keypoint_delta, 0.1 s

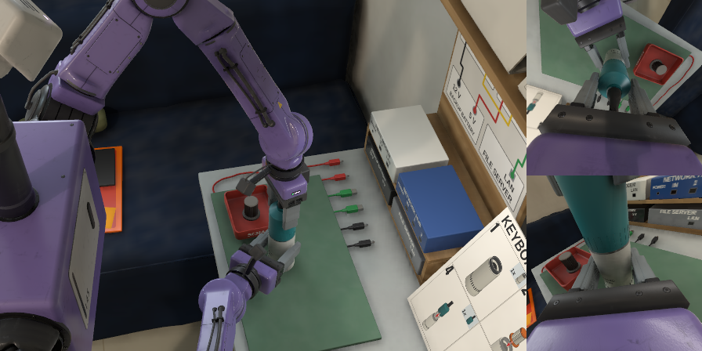R 48 1240 913, 55 19 81, 83 0 -56, 55. L 47 1134 911, 0 100 0, -43 0 90, 53. Camera 1314, 1 75 66, 100 -1 0

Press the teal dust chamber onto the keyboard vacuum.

R500500500508500494492500505 L500501500524500495476499501
